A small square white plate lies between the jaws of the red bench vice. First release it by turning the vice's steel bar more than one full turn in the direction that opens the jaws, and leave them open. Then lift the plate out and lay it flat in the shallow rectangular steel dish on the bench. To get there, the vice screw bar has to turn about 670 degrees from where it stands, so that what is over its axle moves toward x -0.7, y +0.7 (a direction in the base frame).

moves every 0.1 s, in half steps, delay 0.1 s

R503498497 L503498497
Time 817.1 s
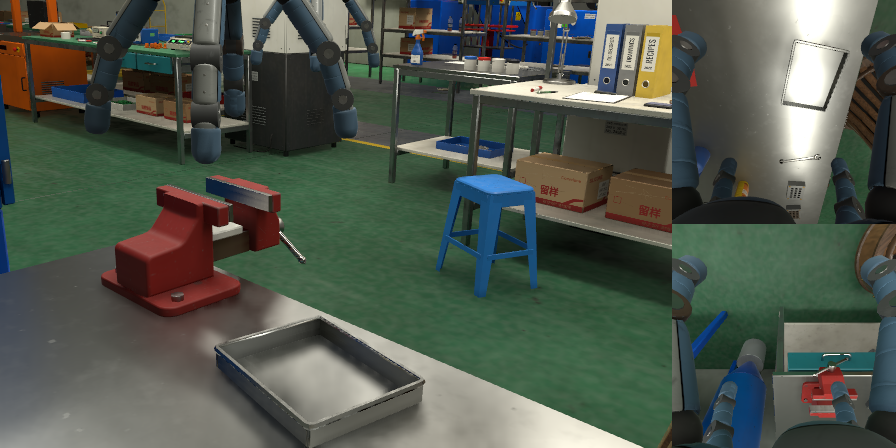C519 R491526581500600500505500400195t500390679i609500679m500609679r391500679e595462592 L476526404500600500495500600195t500610679i610500679m500390679r390500679e569464450

R502504487493500506500 L502500508500496500500
R504512470482500518500 L500504523500488500500
R505516459474500524500 L501506531500482500500
R505518459472500527500 L501506531500482500500
R504518457474500526500 L501508531501482502500
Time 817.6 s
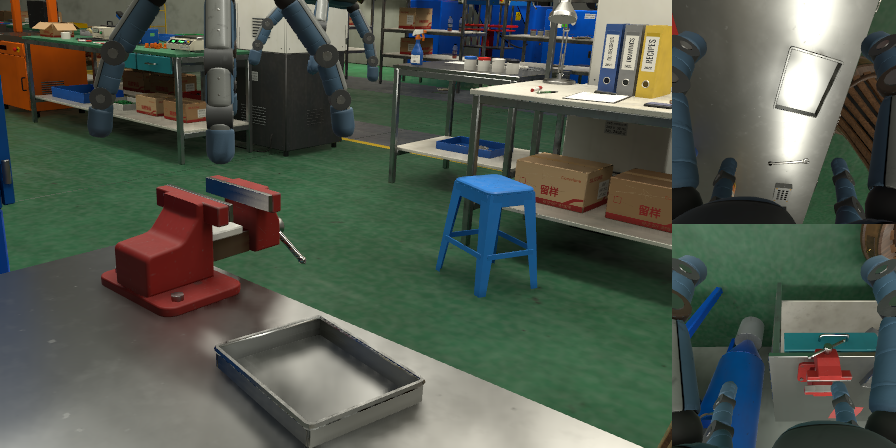C519 R490530573484597483506483402195t500390679i609500679m500609679r391500679e606472586 L475528410500600500484500599195t500610679i610500679m500390679r390500679e570462453

R504520455474500524500 L499508532501482502500
R502520456472500525500 L499508532500482500500
R502520456472500525500 L499508532500482500500
R504520457472500525500 L501506531500482500500
R504520457474502524500 L501506531500482500500
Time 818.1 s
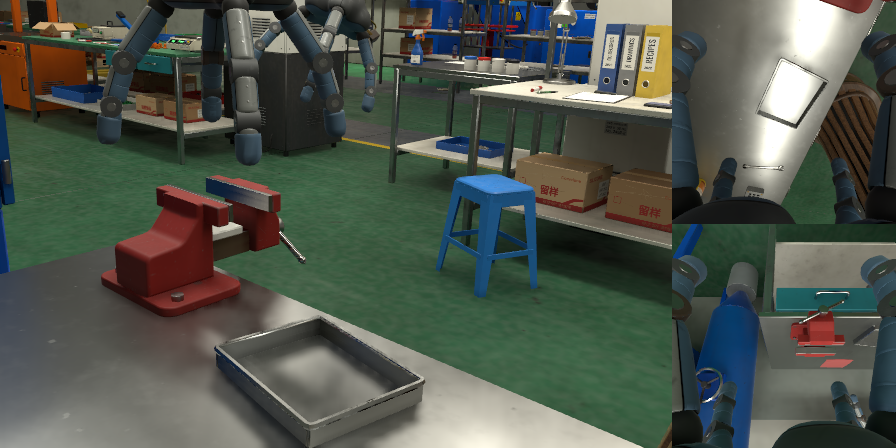C519 R490535560463583458513460409195t500390679i609500679m500609679r391500679e619485571 L475530419500600500466500594195t500610679i610500679m500390679r390500679e572460457

R504520457474502524500 L501506531501482502500
R504522455474500524500 L501506531501482502500
R502520458474500524500 L500506529502484499500
R502518462477500521500e498530428 L500506527502486499500
R502518464479500521500e482532409 L499506525500486500500
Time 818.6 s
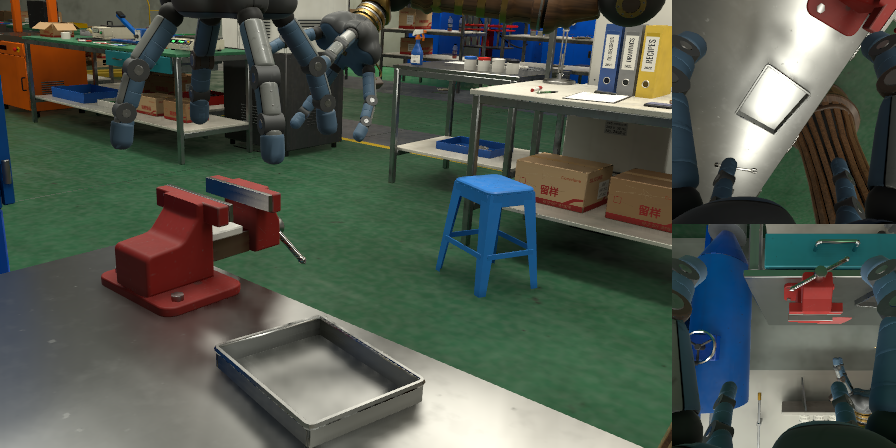C519 R489540549446559441524443421195t500390679i609500679m500609679r391500679e624496550 L474532428500600500451500587195t500610679i610500679m500390679r390500679e573458460

R503520460477500521500e471530400 L500506527500484500500
R504522455473500522500e471520415 L501508531500482500500
R503522453473500522500e477512442 L499508532501482502500
R502522456474500524500e482506466 L499506534501484502500
R502522456474500524500e483500486 L501506533500484500500
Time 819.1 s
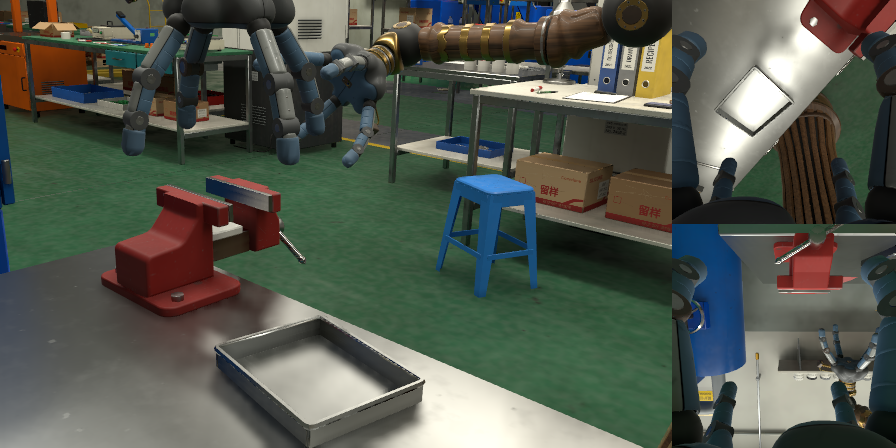C519 R489546537435529429538433437195t500390679i609500679m500609679r391500679e617501528 L473535437500600500437500578195t500610679i610500679m500390679r390500679e574455463

R501522454474500524500e486498502 L501506531500482500500
R501522454474500524500e484496517 L501506531500482500500
R502520458477500521500e483494528 L500506527500484500500
R502510477487500512500e488496522 L500502515
Re493498512 L503498503501498502500
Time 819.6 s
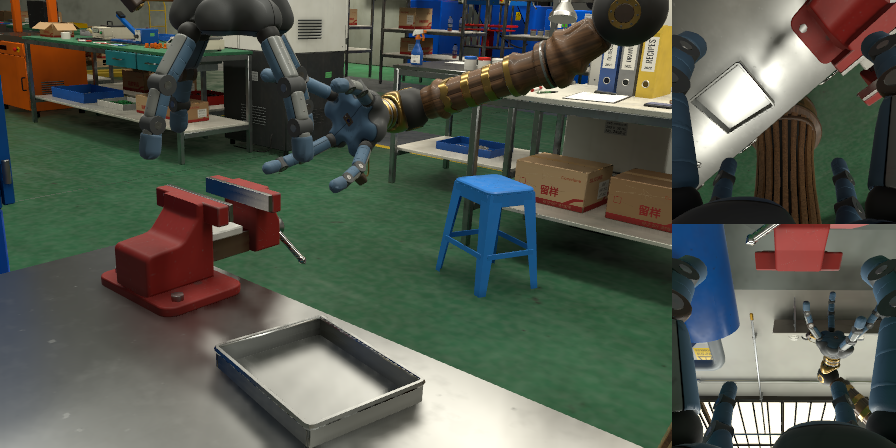C519 R488551527432500426552430452195t500390679i609500679m500609679r391500679e614501530 L472537445500600500426500568195t500610679i610500679m500390679r390500679e574453465

R503496497
L503498497
hold
hold
R503496497 L503498497
hold
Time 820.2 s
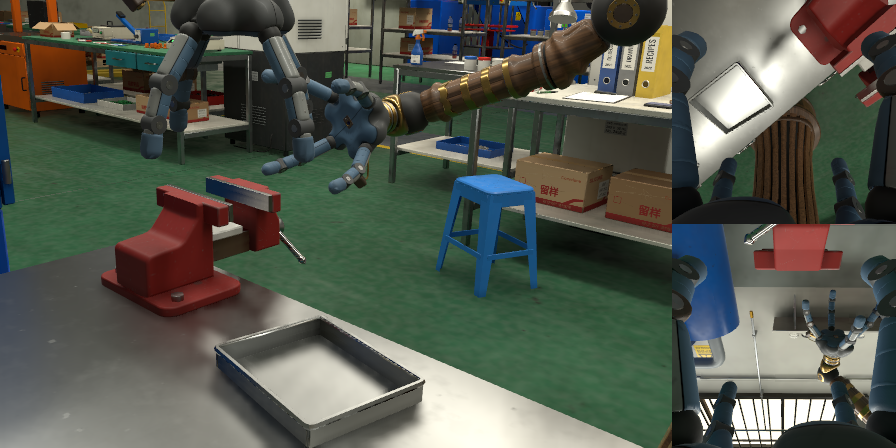C519 R488550526433500426552429452195t500390679i609500679m500609679r391500679e614501529 L472537445500600500426500568195t500610679i610500679m500390679r390500679e575453466

hold
hold
R503498497
R503502497
R504508499e498510507 L503496497e490500503
R504512499e499518504 Le493504504
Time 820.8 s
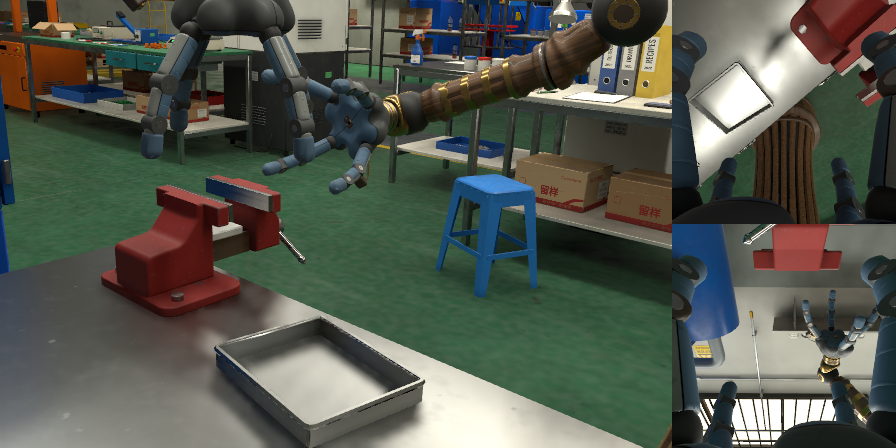C519 R488551526433500426552430452195t500390679i609500679m500609679r391500679e614502529 L473537445500600500426500568195t500610679i610500679m500390679r390500679e575453466

R503516497e499520504 Le493510504
R501518498e498522507 Le493512504
R501524498e498526509 Le492516502
R503528497e498528507 Le493518504
R504530499e498532507 Le491520505
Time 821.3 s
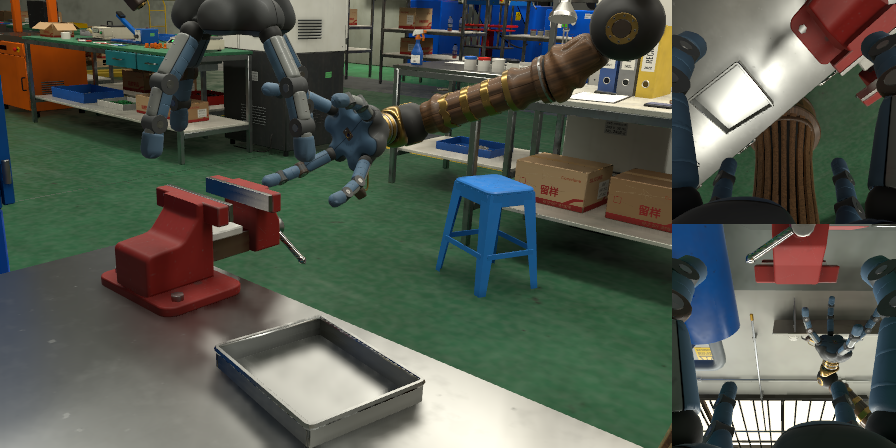C519 R488558526433500426552430452195t500390679i609500679m500609679r391500679e614509529 L473537445499600500426500568195t500610679i610500679m500390679r390500679e575458468

R503532497e498536507 Le491522505
R502534499e498538507 Le492522507
R501538498e498538507 Le490522507
R503540497e496538507 Le490524507
R503540497e496538507 Le491522505
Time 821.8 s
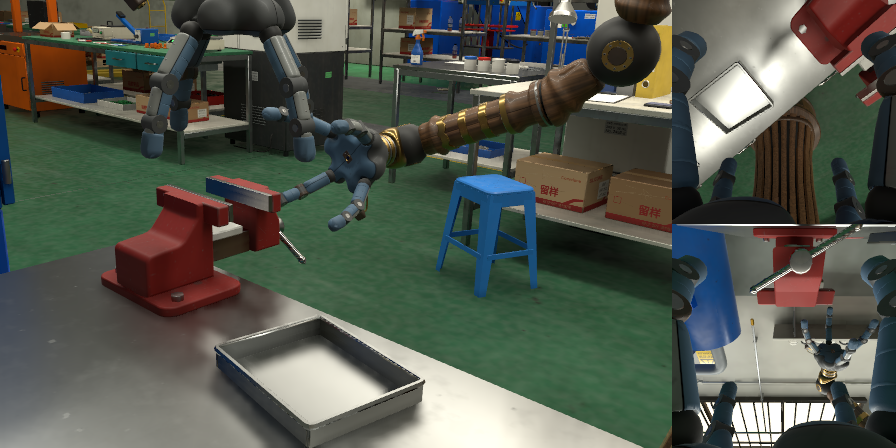C519 R488568526433500426552430452195t500390679i609500679m500609679r391500679e614520529 L473536445499600500426500568195t500610679i610500679m500390679r390500679e575465471

R502540499e496538509 Le489522505
R502540499e498540509 L502498499e489522505
R503538497e498540507 Le489524505
R503536497e497538505 Le490522503
R502536499e498536507 Le490522503
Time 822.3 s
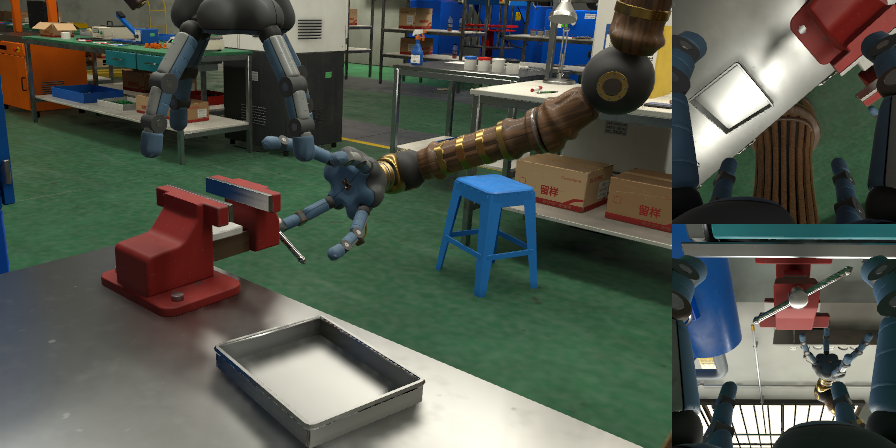C519 R488580526433500426552430452195t500390679i609500679m500609679r391500679e614531530 L473536445499600500426500568195t500610679i610500679m500390679r390500679e574471473

R501534498e498538507 Le488520503
R503532497e501540502 Le488520503
R504528499e501536502 Le490520503
R502524499e497528505 L503500497e490516501
R501520498e498522507 Le490510501
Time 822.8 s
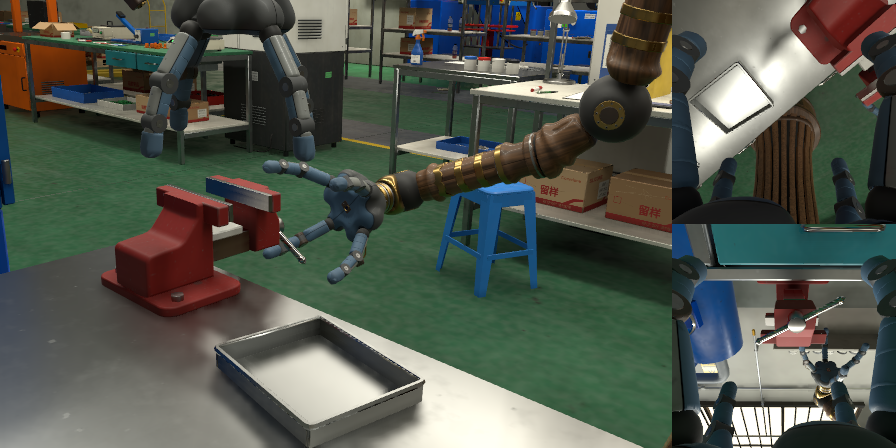C519 R489590526432500426552429452195t500390679i609500679m500609679r391500679e614541529 L473537445499600500426500568195t500610679i610500679m500390679r390500679e573477475

R503516497e498516507 L501500498e491508498
R504512499e498512507 Le493508498
R503508497e498508507
hold
hold
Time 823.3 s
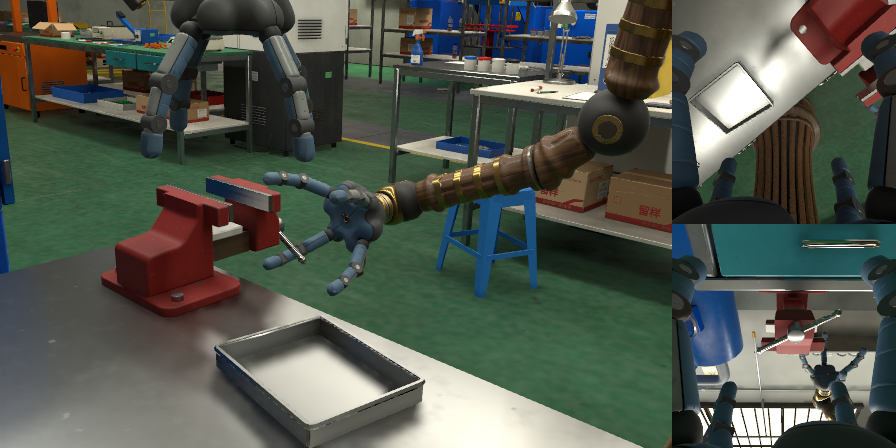C519 R489594526432500426552429452195t500390679i609500679m500609679r391500679e614545529 L473537445499600500426500568195t500610679i610500679m500390679r390500679e572479476

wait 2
Rt500509504i495500502m500495502r505500502
Rt500544512i477502509m500477509r523501509
Rt500583508i450504512m499450512r550502512
Rt500607487i440505509m499440509r560503509
Rt500590472i445503502m499446503r554503503
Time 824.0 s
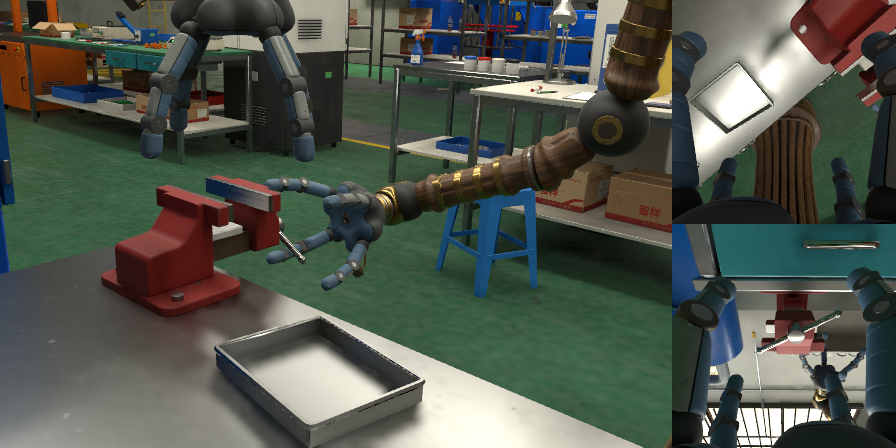C519 R489594526433500426552429452104t500454691i577503690m500577690r423501690e614544529 L473537445500600500426500568195t500610679i610500679m500390679r390500679e572479476

Rt500551475i468502499m500468499r532502499
Ri492501500m500490499r510501499
Rt500506495i499500499m500499499r500500499
R501498498t500495503i494498490m500494490r506498490
Rt500484511i490496469m501491469r510497469
